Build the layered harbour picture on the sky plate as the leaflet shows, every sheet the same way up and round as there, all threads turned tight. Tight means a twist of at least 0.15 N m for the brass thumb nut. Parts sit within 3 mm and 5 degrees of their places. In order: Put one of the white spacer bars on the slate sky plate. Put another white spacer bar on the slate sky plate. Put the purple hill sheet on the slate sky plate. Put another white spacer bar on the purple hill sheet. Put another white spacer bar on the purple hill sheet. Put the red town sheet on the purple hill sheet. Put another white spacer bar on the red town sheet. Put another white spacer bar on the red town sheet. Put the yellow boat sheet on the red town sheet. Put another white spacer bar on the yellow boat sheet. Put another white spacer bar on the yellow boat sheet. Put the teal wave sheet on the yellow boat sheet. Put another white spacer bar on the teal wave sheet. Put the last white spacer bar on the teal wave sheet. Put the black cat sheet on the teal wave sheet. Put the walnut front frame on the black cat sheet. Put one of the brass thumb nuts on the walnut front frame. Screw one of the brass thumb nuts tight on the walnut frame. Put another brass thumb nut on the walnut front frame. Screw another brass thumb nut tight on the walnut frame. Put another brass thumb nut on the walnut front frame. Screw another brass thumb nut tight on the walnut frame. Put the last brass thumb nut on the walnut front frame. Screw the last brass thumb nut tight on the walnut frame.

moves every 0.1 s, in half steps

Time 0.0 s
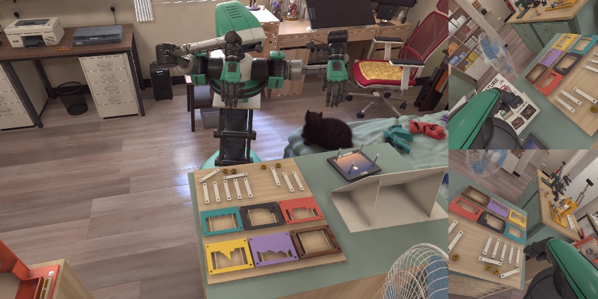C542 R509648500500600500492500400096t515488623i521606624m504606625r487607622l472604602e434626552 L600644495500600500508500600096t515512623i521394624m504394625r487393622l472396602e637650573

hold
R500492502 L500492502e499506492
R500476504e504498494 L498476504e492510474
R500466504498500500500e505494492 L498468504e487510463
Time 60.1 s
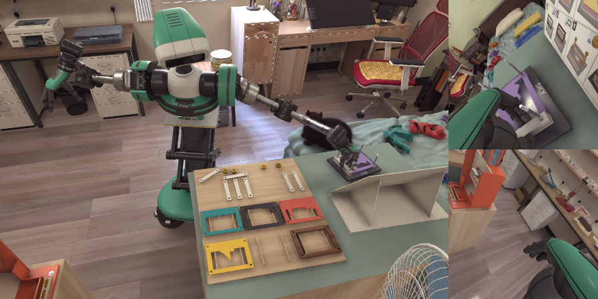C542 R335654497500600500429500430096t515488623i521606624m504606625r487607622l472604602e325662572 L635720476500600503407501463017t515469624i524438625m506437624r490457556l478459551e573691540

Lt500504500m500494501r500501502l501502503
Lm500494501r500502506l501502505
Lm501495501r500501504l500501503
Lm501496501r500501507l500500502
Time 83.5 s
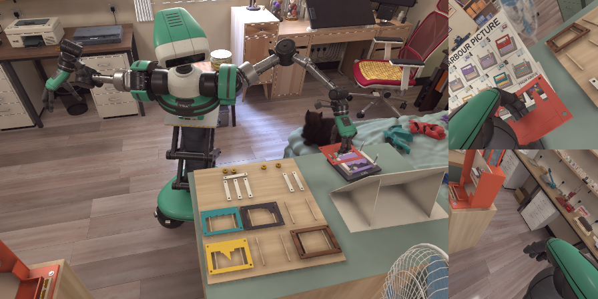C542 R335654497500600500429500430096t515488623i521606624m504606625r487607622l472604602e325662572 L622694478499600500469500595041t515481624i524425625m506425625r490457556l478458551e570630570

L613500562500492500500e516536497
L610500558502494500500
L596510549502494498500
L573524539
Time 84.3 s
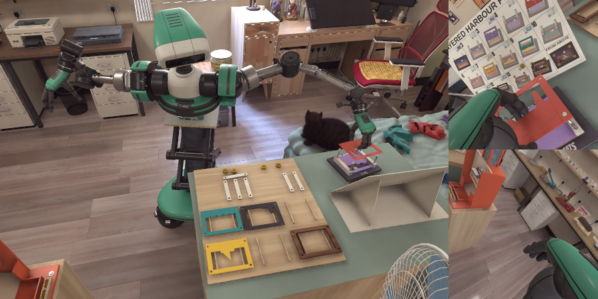C542 R335654497500600500429500430096t515488623i521606624m504606625r487607622l472604602e325662572 L647701492499600500464500593041t515481624i524425625m506425625r489457556l478458551e576643566

hold
L500498500
hold
L500502500500500498500
L500508502
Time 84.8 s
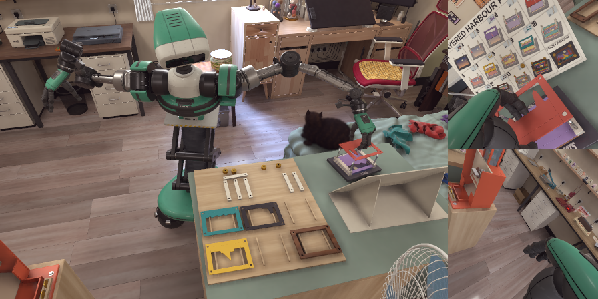C542 R335654497500600500429500430096t515488623i521606624m504606625r487607622l472604602e325662572 L647701492500600500464500593041t515481624i524425625m506425625r490457556l478458551e576642566

L500512504500500498500
L500514504500498498500
L500512504
L500506502498500498500
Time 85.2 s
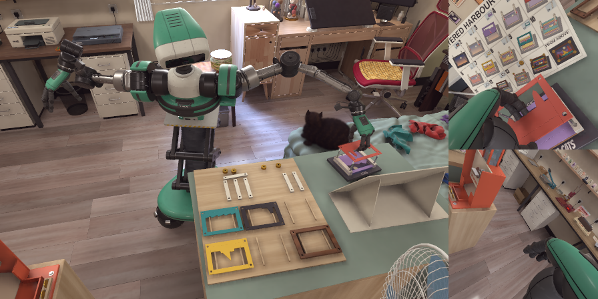C542 R335654497500600500429500430096t515488623i521606624m504606625r487607622l472604602e325662572 L647704493501600500463501593041t515481624i524425625m506425625r489457556l478458551e575643567

hold
L500498500t500488498
hold
hold
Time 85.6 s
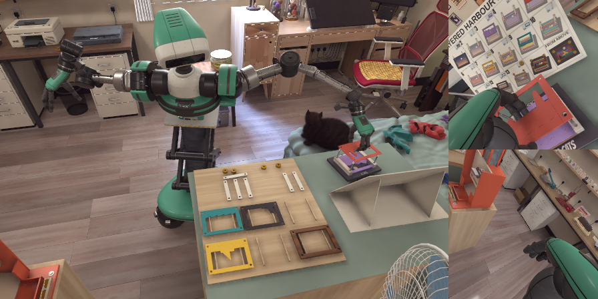C542 R335654497500600500429500430096t515488623i521606624m504606625r487607622l472604602e325662572 L647704493502600499463502593041t515481624i524425625m506425625r489457556l478458551e575643567

L500504500
L500508500
L500510500
L500508500
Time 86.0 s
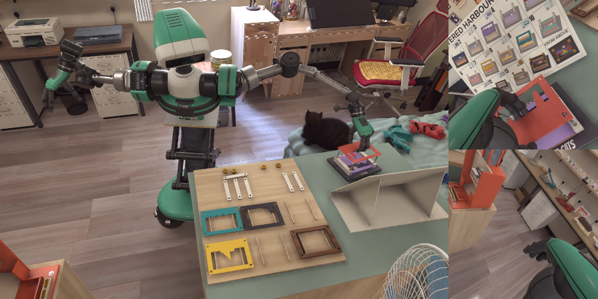C542 R335654497500600500429500430096t515488623i521606624m504606625r487607622l472604602e325662572 L647706493502600499463502593041t515481624i524425625m506425625r489457556l478458551e576644567

L500506500
hold
hold
hold
L498500500
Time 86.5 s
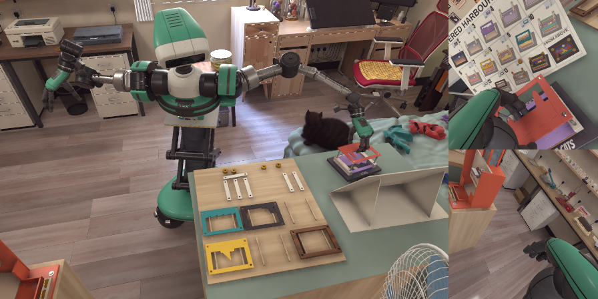C542 R335654497500600500429500430096t515488623i521606624m504606625r487607622l472604602e325662572 L647706493502600499463502593041t515481624i524425625m506425625r490457556l478458551e576644567

L498504500500498500500
L500512500
L500518500
L500514500
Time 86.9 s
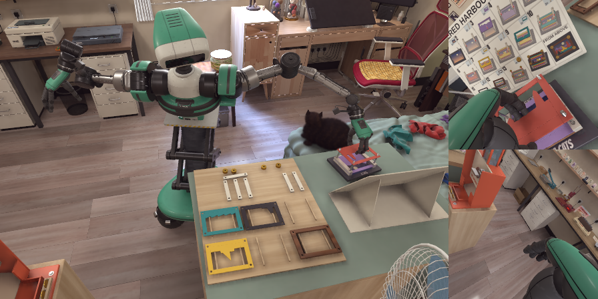C542 R335654497500600500429500430096t515488623i521606624m504606625r487607622l472604602e325662572 L647709493502600499462501593041t515481624i524425625m506425625r489457556l478458551e576644567

hold
hold
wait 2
L500500500
L500504500
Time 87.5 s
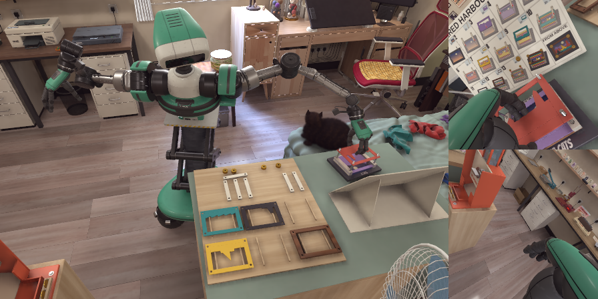C542 R335654497500600500429500430096t515488623i521606624m504606625r487607622l472604602e325662572 L647710493502600499462501593041t515481624i524425625m506425625r489457556l478458551e576645567

L500514500
L500522500
L500526500
L500526500
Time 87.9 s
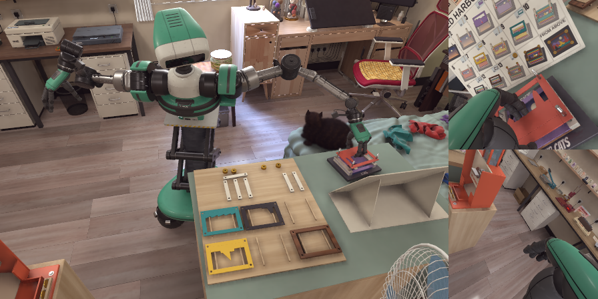C542 R335654497500600500429500430096t515488623i521606624m504606625r487607622l472604602e325662572 L647714493502600499462501593041t515481624i524425625m506425625r489457556l478458551e576646567

L500526500
L500526500
L498522500
L500514500
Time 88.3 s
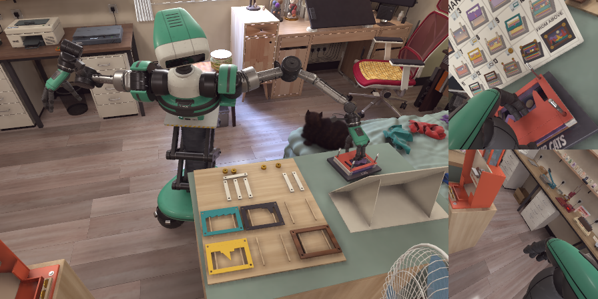C542 R335654497500600500429500430096t515488623i521606624m504606625r487607622l472604602e325662572 L647720493502600499462501593041t515481624i524425625m506425625r489457556l478458551e577648566

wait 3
Lt501491499i499505500m500504499
Lt500497500i500502500m500501500
Lt500501500i500499500m500499500
Lt500501500i500499500m500499500
Lt500502500i500498500m500498500
Lt500502500i500497500m500498500
Lt500504500i500496500m500496500r500501501l500501501
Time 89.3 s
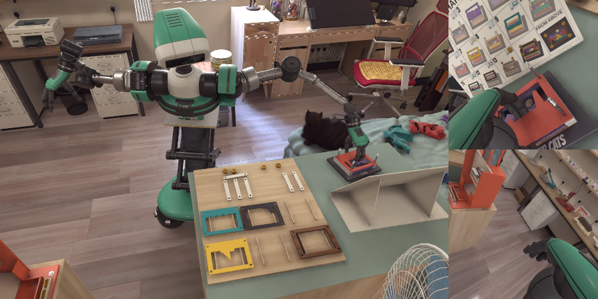C542 R335654497500600500429500430096t515488623i521606624m504606625r487607622l472604602e325662572 L647720493502600499462501593047t515484624i524422626m506422626r489457556l478458551e577649566

Lr500501502
Lr500502506l501502505
Lr500501504l501501504
Ll501502504
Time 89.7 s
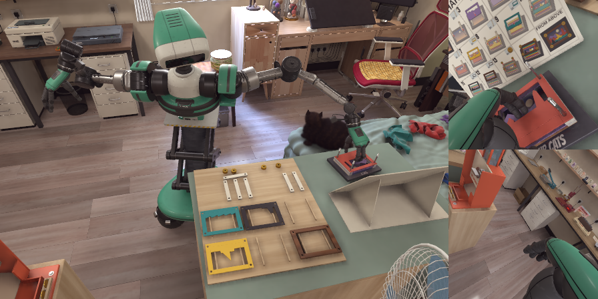C542 R335654497500600500429500430096t515488623i521606624m504606625r487607622l472604602e325662572 L647720493502600499462502593053t514487624i524419626m506419626r490459560l478460554e577649566

Lr501502503l501502503
L500496500r501502503l501501503
L498488500r500501503
L498474500
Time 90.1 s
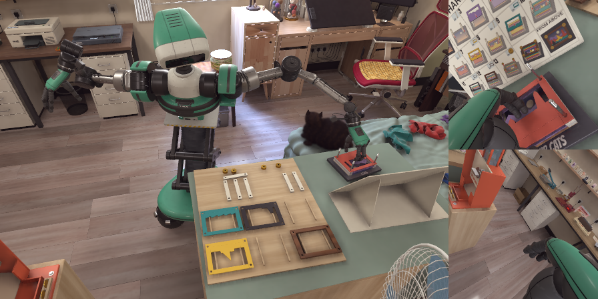C542 R335654497500600500429500430096t515488623i521606624m504606625r487607622l472604602e325662572 L647718493502600499462501593053t514487624i524419626m506419626r490461564l479462558e577648566

L500452502r500499501l500499501
L500430500r500499501e492470505
L496408500500502500500r500499501
L486398497500504500500r500500501l500500501
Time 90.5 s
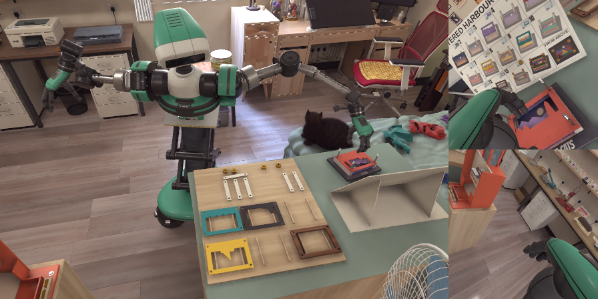C542 R335654497500600500429500430096t515488623i521606624m504606625r487607622l472604602e325662572 L647702493502600499463502593053t515487624i524419626m506419626r490460565l479461559e575643568

L459412487500514502500
L428438477502526504500
L406470471502534504500
L393496468502538502500e488488523
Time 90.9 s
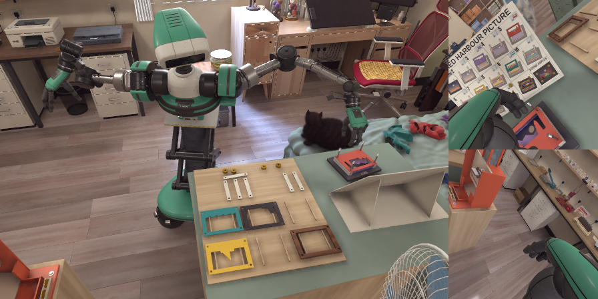C542 R335654497500600500429500430096t515488623i521606624m504606625r487607622l472604602e325662572 L631692488501600500481500598053t515487624i524419626m506419626r490460566l479461560e572638572

L387512466500540502500e491494521
L391516468500538502500e495500514
L404516471498534502500e497506510
L420514476498528502500
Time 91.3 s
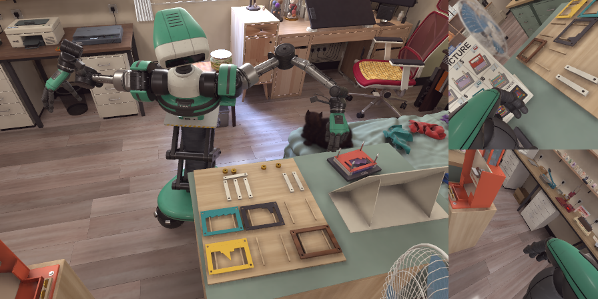C542 R335654497500600500429500430096t515488623i521606624m504606625r487607622l472604602e325662572 L610695481501600500507500600053t515487624i524419626m506419626r490460566l479461560e571637575

L445510482500520502500
L465506488500512502500
L484502495500506500500
hold
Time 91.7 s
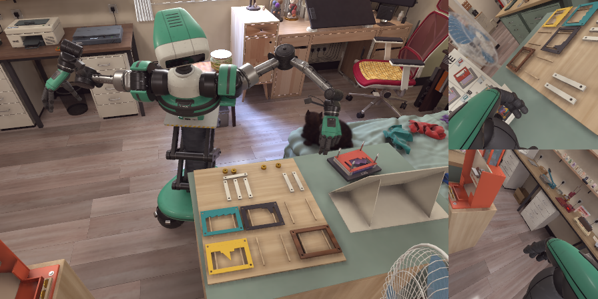C542 R335654497500600500429500430096t515488623i521606624m504606625r487607622l472604602e325662572 L603696479501600500515500599053t515487624i524419626m506419626r490460566l479461560e571637575

L500500500
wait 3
L490502497500504500500t500494500i500506500m500506500
L475504494500510500500t500489500i500511500m500512500
L451510486500518500500t500488500i500512500m500513500
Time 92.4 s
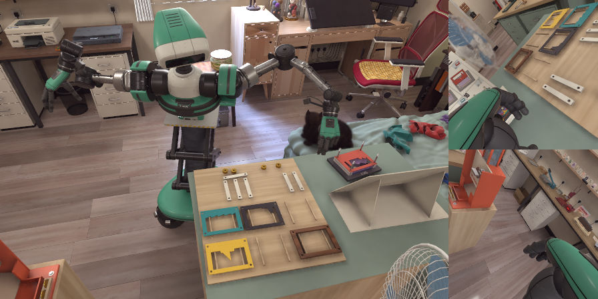C542 R335654497500600500429500430096t515488623i521606624m504606625r487607622l472604602e325662572 L601696478500600500518500598043t515482625i524425626m506424626r490460566l479461560e571638575

L430514479500524500500t501499500i500501500m500501500
L408518471500532500500t501490498i500506499m500505498r500500499l500500499
L393520468500538502500t500499500i500504500m500503500r500500501l501500500
L385522464500540502500t500497500l501500500
